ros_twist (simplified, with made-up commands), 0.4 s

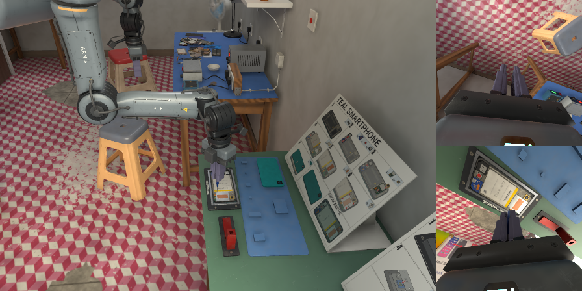R 215 -506 86, 0 0 -100, -12 -99 0, 7. L 456 70 192, -1 0 -100, 62 79 -1, 15. Base. Camera -405 -906 721, 68 44 -58, 56 -83 3

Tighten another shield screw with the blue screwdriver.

right_twist: {linear: {x: -0.002, y: -0.003, z: 0.000}, angular: {x: 0.00, y: -0.01, z: -1.96}}
right_gripper: {position: 0.000}
left_twist: {linear: {x: 0.000, y: 0.000, z: 0.000}, angular: {x: 0.00, y: 0.00, z: 0.00}}
left_gripper: {position: 0.015}
cmd_vel: {linear: {x: 0.000, y: 0.000}, angular: {z: 0.000}}
